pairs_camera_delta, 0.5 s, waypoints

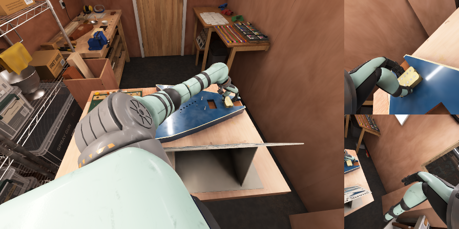R 283 -74 104, 0 66 75, 87 -38 33, 81, tips 13 -10 103, 18 89 104, 3 90 105. L 302 -73 787, 0 66 75, -99 8 -7, 33, tips 12 -13 105, 19 -58 105, 6 -58 105. Base. Head 60 49. Camera 604, 0 -66 -75

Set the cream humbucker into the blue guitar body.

R: position x=+0 y=+0 z=+0 | L: position x=+0 y=+1 z=+0 rotation rx=+0.0 ry=-0.1 rz=+0.0 grip=-15 thumb thumb_x=+0 thumb_y=-6 thumb_z=-1 index index_x=+0 index_y=+3 index_z=-1 middle middle_x=+0 middle_y=+3 middle_z=-1 | base forward=+0 left=+0 turn_left=+0.0 | head pan=-0.1 tilt=-0.1
